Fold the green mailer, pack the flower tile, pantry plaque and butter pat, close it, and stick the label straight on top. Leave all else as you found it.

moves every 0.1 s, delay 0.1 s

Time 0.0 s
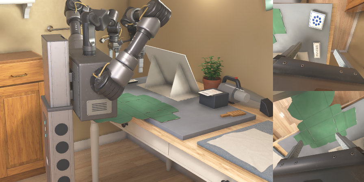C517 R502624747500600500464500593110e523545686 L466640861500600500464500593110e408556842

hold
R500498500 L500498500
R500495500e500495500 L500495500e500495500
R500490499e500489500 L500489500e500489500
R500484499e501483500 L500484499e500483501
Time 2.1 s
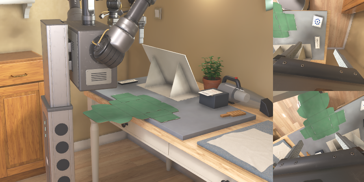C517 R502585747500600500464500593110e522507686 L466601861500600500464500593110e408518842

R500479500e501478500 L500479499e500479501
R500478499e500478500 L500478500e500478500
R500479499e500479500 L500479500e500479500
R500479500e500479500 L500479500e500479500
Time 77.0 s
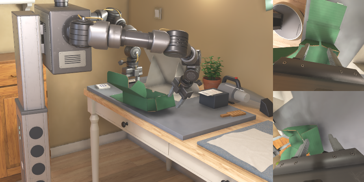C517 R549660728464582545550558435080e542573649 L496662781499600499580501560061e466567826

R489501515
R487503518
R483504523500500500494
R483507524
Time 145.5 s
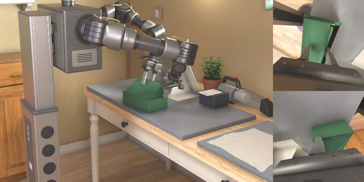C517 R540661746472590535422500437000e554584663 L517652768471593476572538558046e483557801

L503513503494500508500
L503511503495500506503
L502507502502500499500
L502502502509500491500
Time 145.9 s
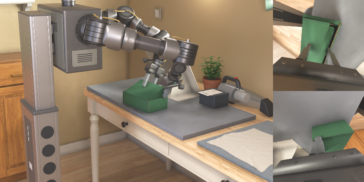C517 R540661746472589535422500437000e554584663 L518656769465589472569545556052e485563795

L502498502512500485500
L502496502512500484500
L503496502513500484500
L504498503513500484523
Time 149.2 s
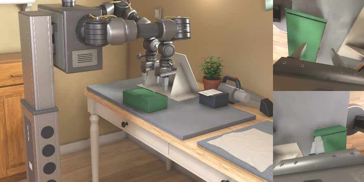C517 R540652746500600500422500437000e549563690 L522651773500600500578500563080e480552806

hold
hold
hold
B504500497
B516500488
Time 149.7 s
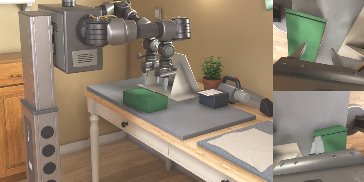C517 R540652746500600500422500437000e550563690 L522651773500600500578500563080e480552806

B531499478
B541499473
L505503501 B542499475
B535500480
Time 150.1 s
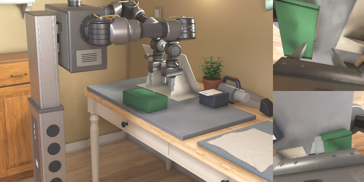C517 R554652743500600500418500443000e561563686 L539651771500600500582500557080e501552808

L497498500 B519500490
B505500505
B499500523
R491496499 L491496498 B499500540
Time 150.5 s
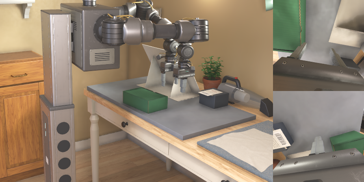C517 R562653746499600500417499444000e566563690 L547651774499600500583501556080e504551811

B499500551
L503503504 B500500552
B500500543
L503502501 B501500525
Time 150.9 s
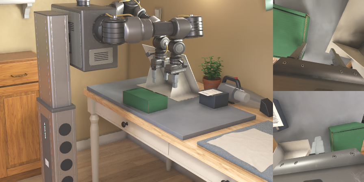C517 R554652764500600500426500433000e567563710 L535651789500600500574500567080e489552820

hold
R498497495 L498496495
hold
hold
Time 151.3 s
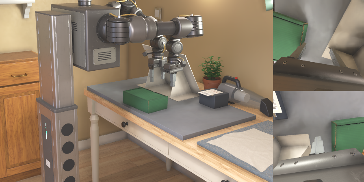C517 R552652766500600500428500430000e567563712 L532650791500600500572500570080e487552821

R501501502
hold
hold
hold
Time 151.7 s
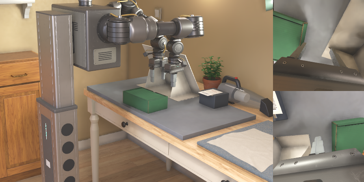C517 R553652767500600500428500431000e567563712 L533651792500600500572500569080e487552821

hold
hold
R523499499500502499540e503488496
R545497497501504498540e504477492
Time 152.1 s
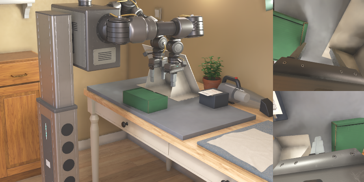C517 R553652767500600500428500431000e567562711 L533651792500600500572500569080e488552821

R559494496502506498540e505479489
R559495495502506498540e504489491
R559496496502506498540
R557496497502506498540
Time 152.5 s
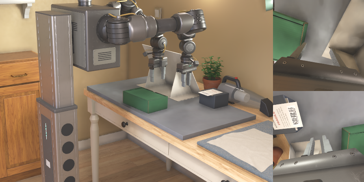C517 R576650765503600502423503436042e569556708 L533650792500600500572500569080e488551821

R556496497502506498536
R553495497502505498500
R535497497501503498500
R514499499
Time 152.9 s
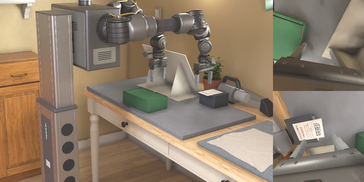C517 R599649764505600504418506443085e568558710 L533651792500600500572500569080e488552821

hold
hold
hold
R500513497500501500500
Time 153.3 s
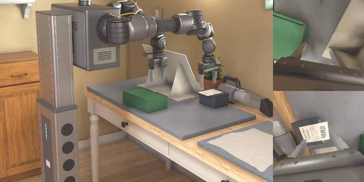C517 R600649764506600504418507443085e568558710 L533651792500600500572500569080e488552821

R500525495500502500500
R499530495
R501523499
R502513502
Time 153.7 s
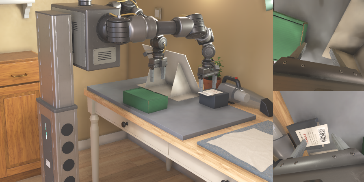C517 R600658762505600504417507444085e568565710 L533651792500600500572500569080e488552821

R504504504
R504499503
R503497502
R502495501
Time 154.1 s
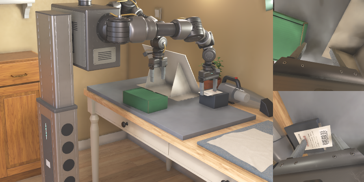C517 R601660763505600504417507444085e567566713 L533651792500600500572500569080e488552821

R503494502
R505495503500500499500
R505497504
R505496504
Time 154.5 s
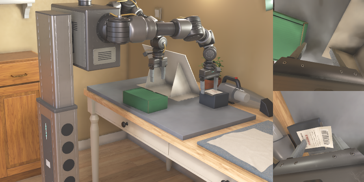C517 R603658764506600504417507444085e566565714 L533651792500600500572500569080e488552821

R505495504
R505494503
R502495502500500500483
R498498498499500501500
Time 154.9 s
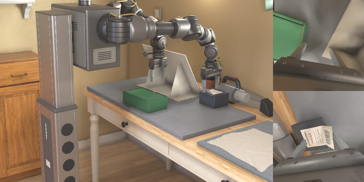C517 R605656765506600504417507444085e564565717 L533651792500600500572500569080e488552821

R494500496498500503466
R492501494497500504500
R492501494497500504477
R491501494497500504500
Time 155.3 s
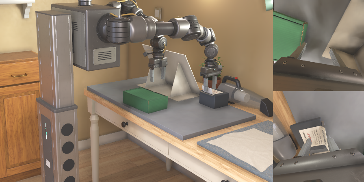C517 R602656764502600501417502444045e563565718 L533651792500600500572500569080e488552821

R491501495497500504480
R491501495498500504500
R491500494497500504480
R491499493497500505500
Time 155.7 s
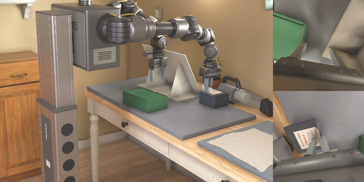C517 R599656762496600497417496444011e563566719 L533651792500600500572500569080e488552821

R490499493497500505500
hold
hold
R500500500
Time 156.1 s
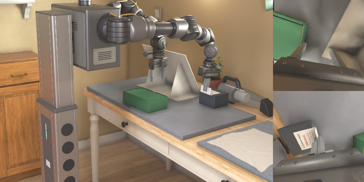C517 R596656760492600495417490444000e562566720 L533651792500600500572500569080e488552821

hold
hold
hold
hold
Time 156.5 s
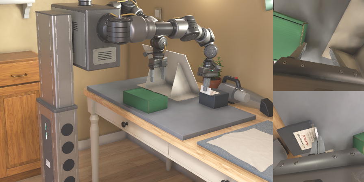C517 R596656760492599494417490445000e562566720 L533651792500600500572500569080e488552821

R501499499
hold
hold
hold
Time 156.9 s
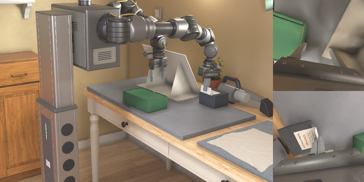C517 R596656760492599494417490444000e562566720 L533651792500600500572500569080e488552821

R500477500501500498500 L483498514
R500453500502500496500 L466497529
R499436500503500495500e514448471 L456496537
R491440500503498495500e509451473 L455495536
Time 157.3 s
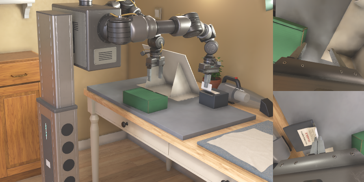C517 R597644760495600497417494444000e566553712 L525650799500600500572500569080e479550833

R478457498503489497500e507459472 L456496535
R466475496502478498500e507472473 L461496534
R458491495501466499500e505482479 L475499521
R455497496500457500500e502486486 L490499508
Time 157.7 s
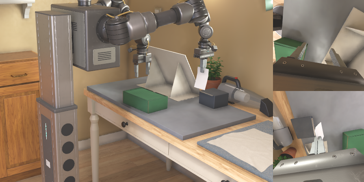C517 R587629759501600500430501428000e569541702 L508648813501600500572500569080e465547846

R454501495500453501500e499487493
R454502495500452501500
R455502496500453501500 L501500500
R454502496499453501500
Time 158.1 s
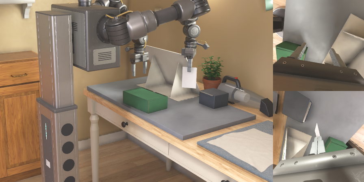C517 R568629757501600501489501401000e568536700 L507648814500600500572500569080e465547846

R454501496499452500500
R454501496500452500500
R454501496500453501500
R454501495500453501500
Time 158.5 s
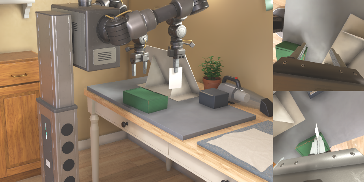C517 R550629755501600500553500415000e566533703 L507648814500600500572500569080e465548846

R454501496500452501500
R455501496500452500500
R454501496500453500500
R454501496500453500500
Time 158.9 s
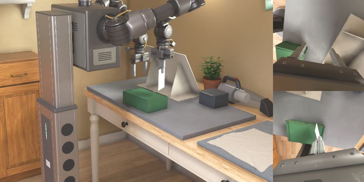C517 R531630753500600501595500468000e561531711 L507648814500600500572500569080e465548846

R455501495499454500500e482494526
R455501495499453501500e479494528
R454501496499452501500e477495529
R457501496500456501500
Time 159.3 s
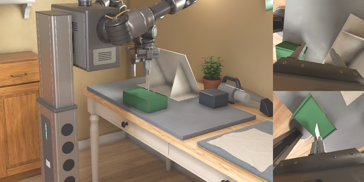C517 R512630752500600500594500534000e553528722 L507648814500600500572500569080e465547846

R473500497500472500500
R490500499500489500500
hold
hold
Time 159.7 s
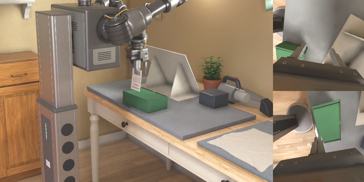C517 R503630751500600500577500563000e549528727 L507648814500600500572500569080e465547846

hold
hold
R499507500
R500514499
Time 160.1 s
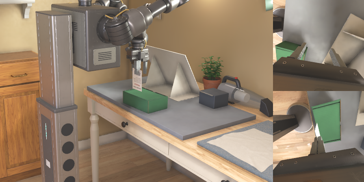C517 R503631751500600500578500563000e549529727 L507648814500600500572500569080e465547846

R500518499
R502517500
R507512506499500501500
R514507511498500503500
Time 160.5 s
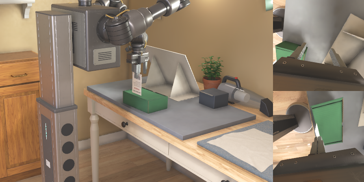C517 R504638751500600499578501563000e550535729 L507648814500600500572500569080e465547846

R518506514498500504500
R519508514497500504500
R517511514497500504500
R515514513497500504500
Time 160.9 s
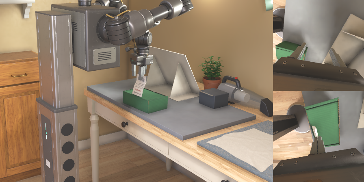C517 R511640757494600495577507563000e555540726 L507648814500600500572500569080e465547846

R513517511497500503500 L499500500
R513518510497500503500
R510520509498500504500e501515503
R508521507497500504500
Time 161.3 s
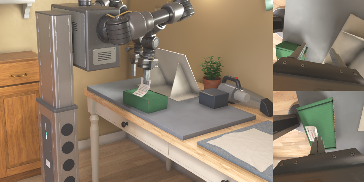C517 R516647761489599491577514563000e556546727 L507648814500600500572500569080e465548846

R506521504497500503500
R504520503497500503500
R501513501
hold
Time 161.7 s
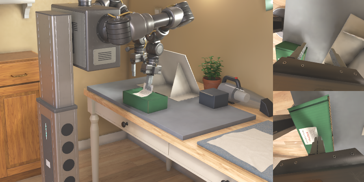C517 R518656763484598487576521562000e555553728 L507648814500600500572500569080e465548846

hold
hold
R500502500504501495518
R501505501509500490536
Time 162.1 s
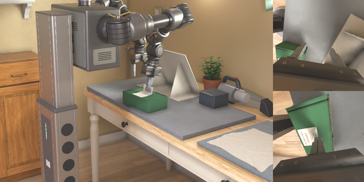C517 R518656763485598487576520562000e555553728 L507648814500600500572500569080e465548846

R502506502511500487500
R503507503511500487528
R504508503509500489500
R504507503507500491516
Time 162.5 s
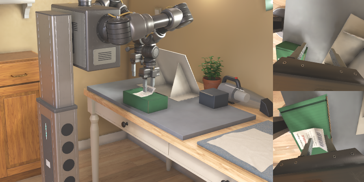C517 R519659764502600502578498563046e554553730 L507648814500600500572500569080e465548846

R506504504504500495500
R506502505502500498519
R508502506
R506502505500500500500
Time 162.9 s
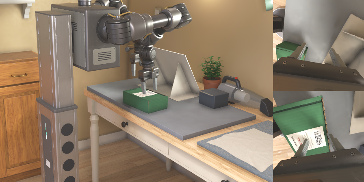C517 R522660766508599507577490563078e553553730 L507648814500600500572500569080e465548846

R506495504500500500500
R502490501499500501494
R492490494497500503500
R483495486496500505493
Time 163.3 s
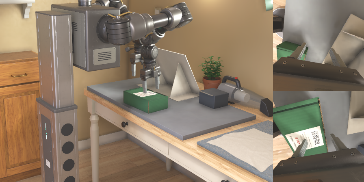C517 R523657767506600505577492563072e554551730 L507649814500600500572500569080e465548846

R478498482496500506500
R479500483496500506500
R486506489497500504500e499504502
R495511496
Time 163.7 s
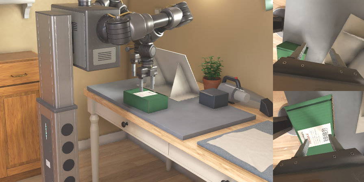C517 R515657760498600500578501563066e554552729 L507648814500600500572500569080e465547846

R499513499499500500500
R500512500
hold
hold
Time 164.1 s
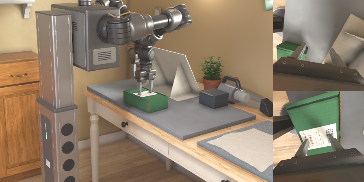C517 R514661760498600498578503563066e554554730 L507648814500600500572500569080e465547846

hold
R502484495
R504464489501500499514
R508454479
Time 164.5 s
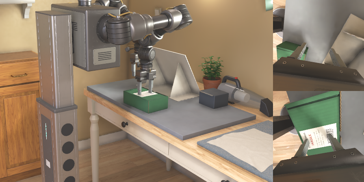C517 R515657758498600498578503563066e555549728 L507649814500600500572500569080e465548846

R510457469
R512461464500500499500
R513462463500500499500e512463463
R513464464500500499500e510463461
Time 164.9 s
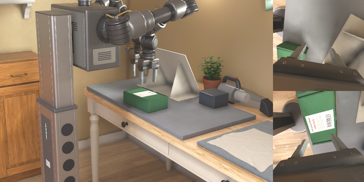C517 R519639746499600500578501563080e561534714 L507648814500600500572500569080e465548846

R512465466e509466459
R507477477500500500500e505478472
R503491490e502492488
hold
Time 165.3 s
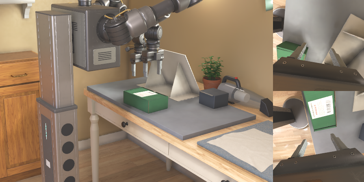C517 R523628735500600501578500563080e563525703 L507648814500600500572500569080e465547846

hold
hold
hold
hold
